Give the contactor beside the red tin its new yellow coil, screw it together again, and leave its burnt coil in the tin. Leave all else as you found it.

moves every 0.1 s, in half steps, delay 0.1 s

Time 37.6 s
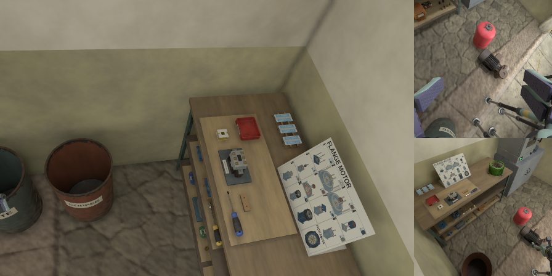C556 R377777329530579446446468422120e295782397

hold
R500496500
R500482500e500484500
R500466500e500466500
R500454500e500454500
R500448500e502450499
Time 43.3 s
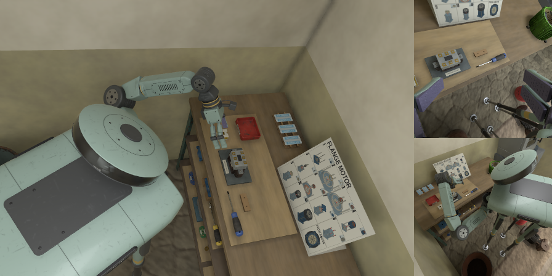C556 R563753416547579460477468408120e462759451

B521492505
B516494504
B511496503
B506498502
hold
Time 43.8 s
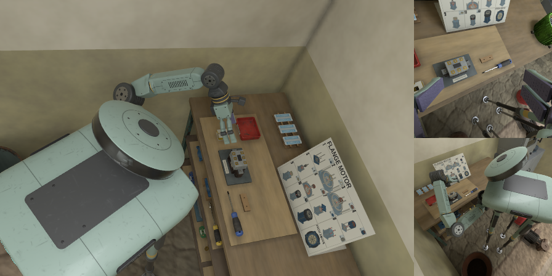C556 R572753423548579461479468408120e470758455

hold
hold
hold
hold
R511526465517514504460
R522554428532530508460
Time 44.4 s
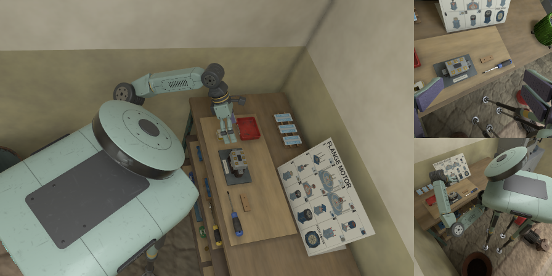C556 R572753423548579461479468408120e470759455

R528564412539536510460
R527564415539534510460
R526562417537534510460
R527562415538536512460e607446500
R527562415536536513460e643474504
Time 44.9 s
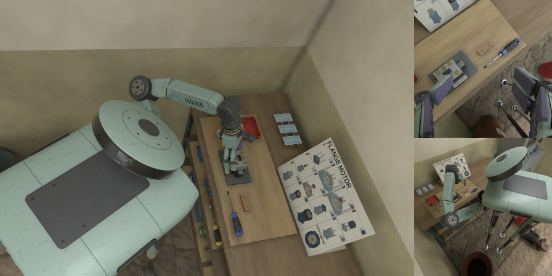C556 R579769401531593479452495412093e487746457

R527562415532536515500e672498501
R527562415531538517500e679498483
R525560416531538517500e676496460
R524560414529538518500e664486435
R526562413528538521500e659496419
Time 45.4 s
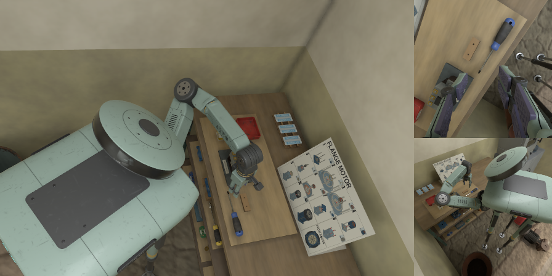C556 R586786378513599502424511435053e532742453

R527560415527538523500e655512404
R528562412525538524500e640514390
R527560415525536524500e618510383
R525556420525536522500
R516534450514524513500
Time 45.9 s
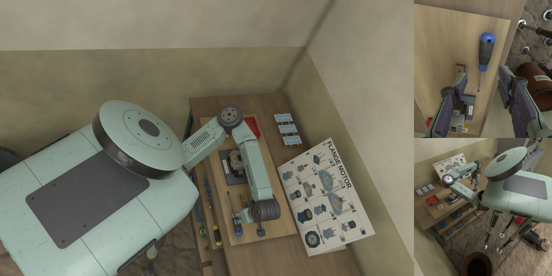C556 R593803355495596527405504468053e571743426

R505512481
hold
hold
R494542522490500498500
R489580540483500496500
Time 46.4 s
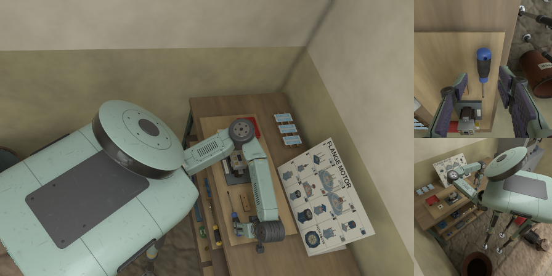C556 R595808349493594534402500478053e579744416

R488582538486500497500
R493556520493500499500
R497532508
hold
hold
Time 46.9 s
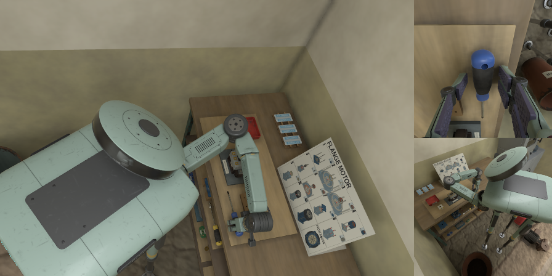C556 R593824356495597525402500478053e575754427

R500500500500500500475
hold
hold
hold
hold
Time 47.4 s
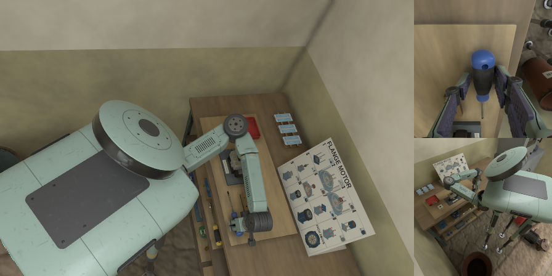C556 R593824356495597525402500478043e575754427

hold
hold
R500500500500500500493
R500500500500500500504
hold
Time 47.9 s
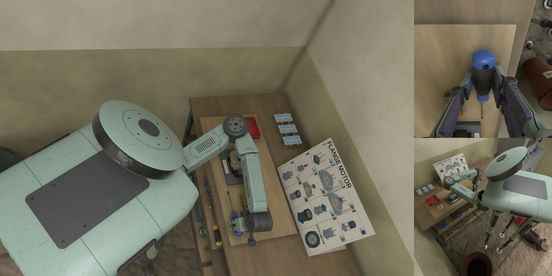C556 R593824356495597525402500478033e575754427

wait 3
R501474506485500495500
R502448514471500493500
R504448520469500494500
R508460523472500495500
R508466525472500495500
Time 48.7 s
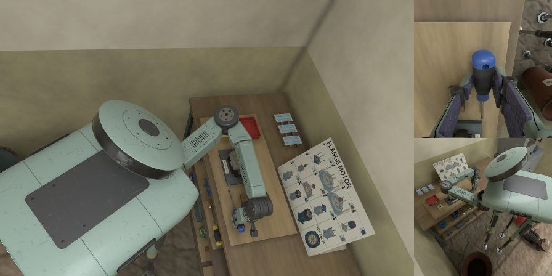C556 R593817358498599512402501478033e565755438

R508466529469500494500
R510464533467500494500
R511466532467500494500
R509470531472500495500
R504476531478498494500
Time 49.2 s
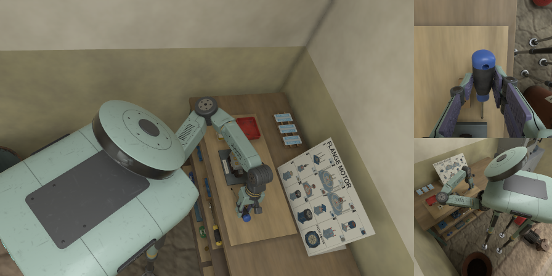C556 R596807366505598479402500478033e547767454

R499476533
R493476535
R489466541510500502500
R488458553518500506500
R485462563523500508500
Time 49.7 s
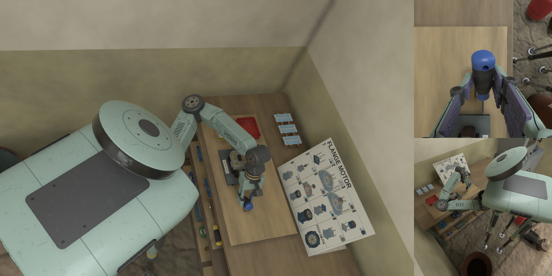C556 R596800374508595469402501478033e537771459

R482470566525498509500
R480478571528498510500e466432497
R482488575526498511500e459432496
R483498577524498510500e457448496
R484506574524498510490e454446494
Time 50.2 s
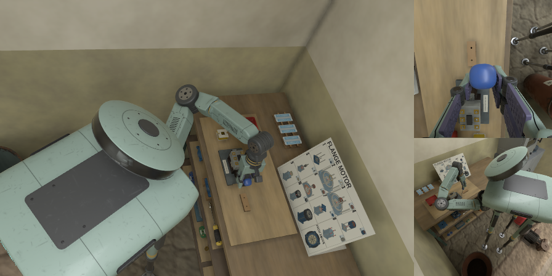C556 R592788391504599489402502479032e528756459

R488514549518498507500e468456492
R493518520e489480494
hold
hold
hold
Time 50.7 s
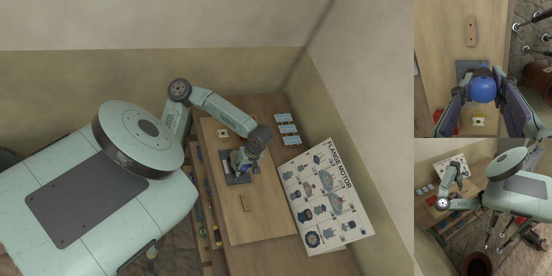C556 R590786401502600498403502478031e521748458

R502496499
R506474498504508505500
R510458502503546501500
R510456513500586500500e514502498
R509462522500606500500e501490497
R510462524502608499500e498486496
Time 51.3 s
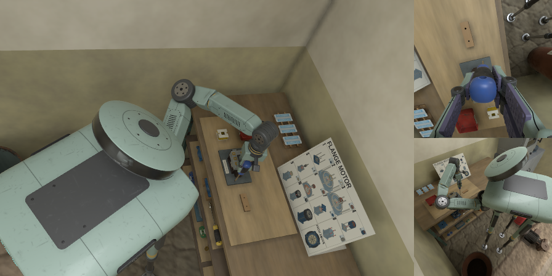C556 R591780402501600500400501501031e525747457

R508466525502608499500e498490496
R512474528500608500500e496488495
R512486534500606500500e503510503
R514498538502602499500e502514506
R512504528502568499500e496504502
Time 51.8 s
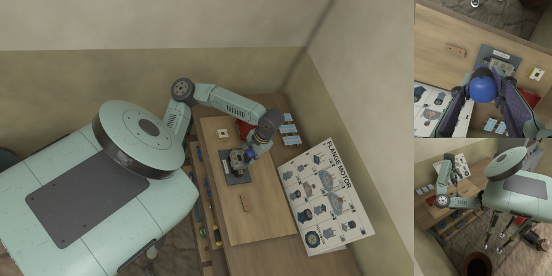C556 R594771410500600499456501590031e524745457

R504502509500526500500e496496500
hold
hold
hold
hold
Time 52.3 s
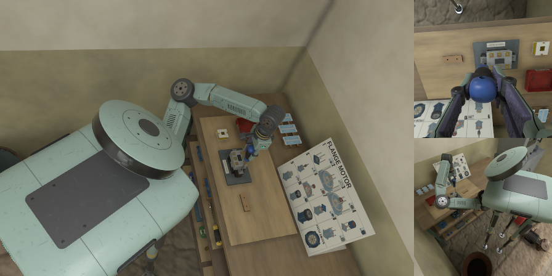C556 R595772413500600500485501599031e524746457

R500504500e495492498
R500510500503498501500e490488498
R500514500e493494499
R500512500500494500500
R502506499499462498500
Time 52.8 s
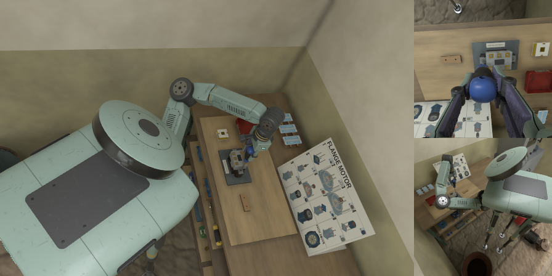C556 R596774413500600501484499599031e523744457

R501502497500428500500
R502502495500410500500
R503502497500414500500
R503502497500446500500e494482492
R502502499
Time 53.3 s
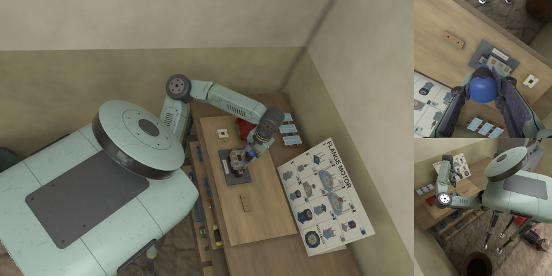C556 R596775413500600500427500568031e519737454

hold
R500502500500500500500
hold
hold
R502504499500452500500e502500499
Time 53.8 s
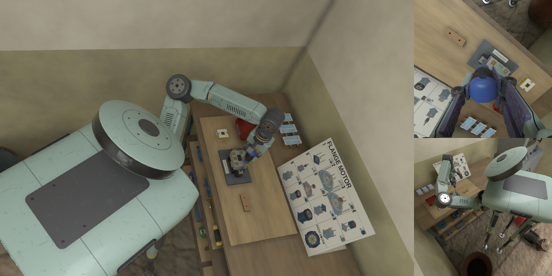C556 R596775412500600500424500565031e519736453

R506504499500402500500e507504501
R506504499500384500500e506500499
R507504501500382500500e506500499
R505504502500382500500e507506501
R506504504500380500500e507508501
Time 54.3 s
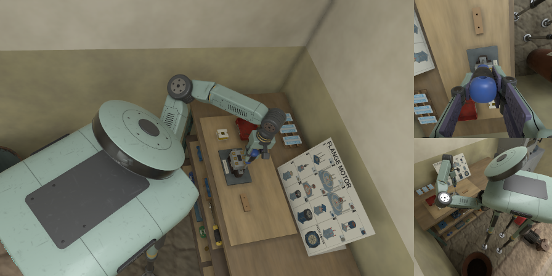C556 R598775412500600500402500481031e520736453

R506504504500380500500e504498498
R504504505500382500500e502498499
R502504506500382500500e501502502
R501504506500382500500e500500500
R501504506500382500500e498502501
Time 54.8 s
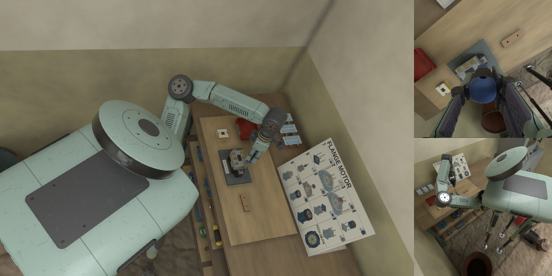C556 R599774413501600500474500403031e520736453

R499504507500380500500e501506502
R499504507500384500500e502510504
R496504506498384501500e496502502
R495504504500380500500e494498501
R494504502500380500500e494502502
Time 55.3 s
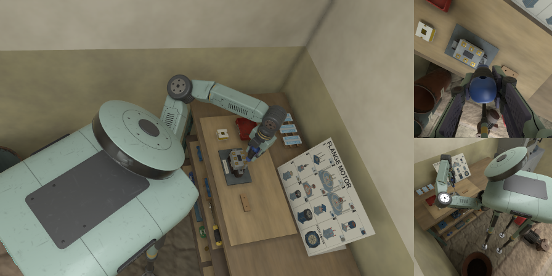C556 R598774415500600500567500426031e520737453

R494504502500382500500e490494498
R494504501498382501500e490492498
R493504499500382500500e494500501
R495504498500390500500e492492497
R497504499500432500500
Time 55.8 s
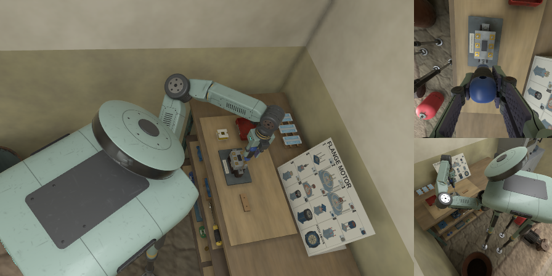C556 R596774415500600501592499538031e517735453

R500504500500476500500
R500504500500496500500
hold
hold
R501496502
R501490502500510500500
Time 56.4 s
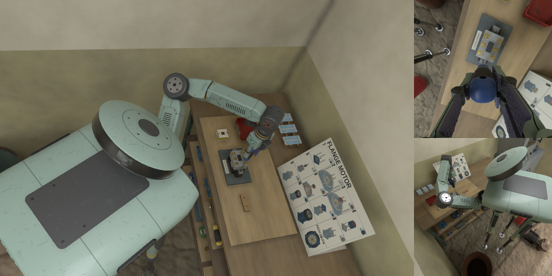C556 R596774415500600501583499556031e516733452

R503490503500550500500
R505494502500594500500e533548521
R507500501501614502500
R508502499501618502500
R507500497500618500500e522524506
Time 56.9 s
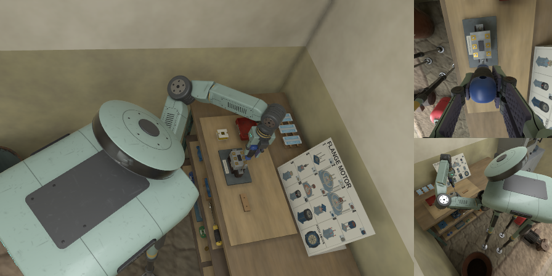C556 R597773416500600500600500501031e521741455

R506498498500616500500e504498498
R505498496500618500500e501494497
R504500494500618500500e506502499
R504500494500620500500e506502499
R502500495500620500500e506502499
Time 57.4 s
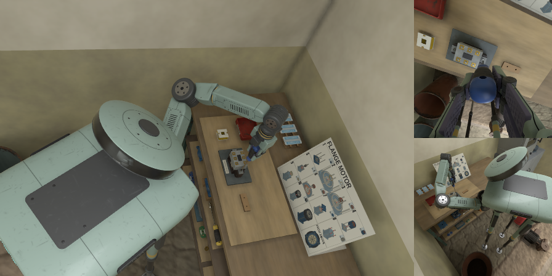C556 R599773415500600500555500417031e525744456

R499500494500616500500e504502500
R499500492500618500500e499496498
R497500493500616500500e497496499
R496500495500620500500e501504502
R495498498500620500500e498500501
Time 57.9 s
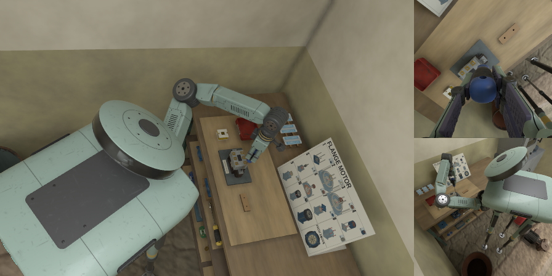C556 R599773413500600500441501419031e526744456

R495500498501620502500e496496500
R492500497501620502500e498502501
R493500499500618500500e496504502
R494500501500620500500e492498501
R493500503501618502500e494500502
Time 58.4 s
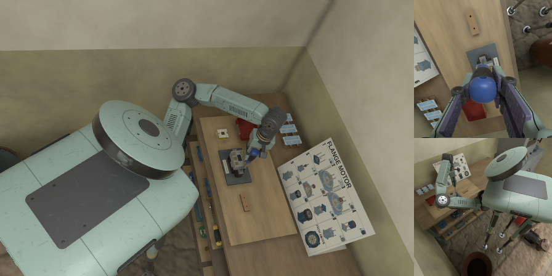C556 R597773412500600501400500508031e525745456

R493500505501620502500e497506503
R496504506498612501500e492500501
R499508503500568500500e489494500
R500510500500518500500e491494499
R501508497500456500500e488478492
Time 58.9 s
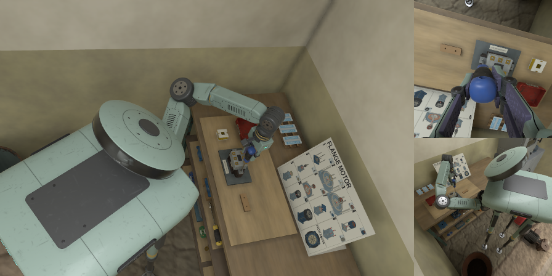C556 R596774413500600500459500591031e523744457

R503504497500406500500e486468488
R505504496500386500500
R507504497500380500500e489468485
R508504499500376500500e499486492
R506504499500380500500e503496497
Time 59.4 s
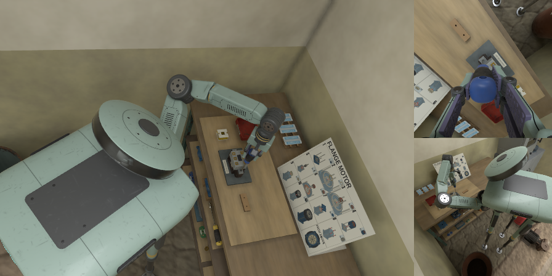C556 R597774412500600500406500535031e520737453

R507504501502382499500e504500498
R505504502502378499500e508508503
R506504504500380500500e505506502
R505504507500380500500e499496498
R503504507500380500500e498500501
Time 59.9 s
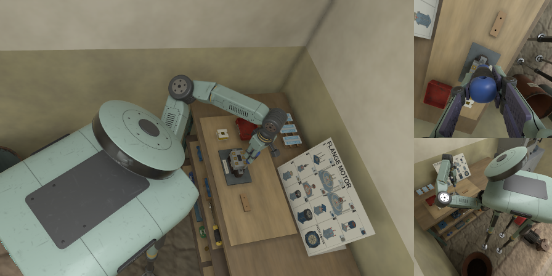C556 R598774413500600500427500432031e521736453

R501504508500380500500e499504503
R501504506500380500500e496498500
R499504507500378500500e496498500
R498504505500378500500e497504503
R496504506500378500500e498510505
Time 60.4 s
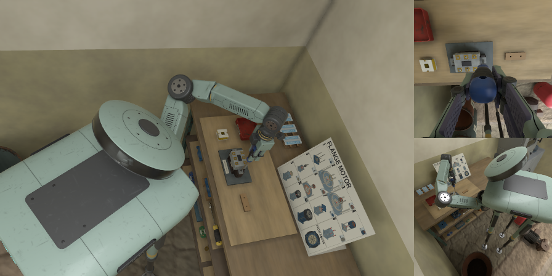C556 R599774414500600500528500404031e520736453

R495504504500382500500e494502502
R495504504500378500500e492500501
R494504502500378500500e491496499
R494504501500380500500e488492497
R493504499500378500500e484484494
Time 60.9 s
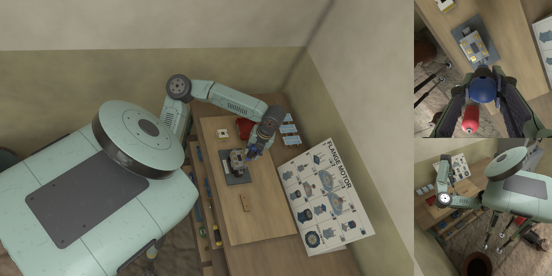C556 R598774415500600500596500472031e519736453

R495504498500388500500e485480491
R497504499500430500500
R500504500500472500500e497498499
R500504500
hold
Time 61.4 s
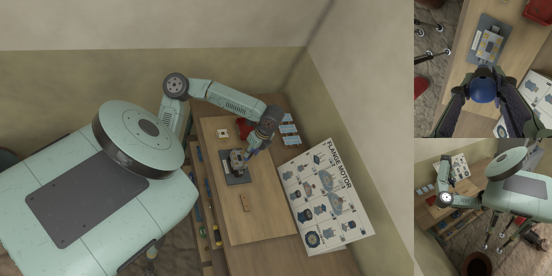C556 R596774415500600500583500556031e516732452

hold
R500496500
R501490502500508500500
R503490501500548500500
R505496502500594500500
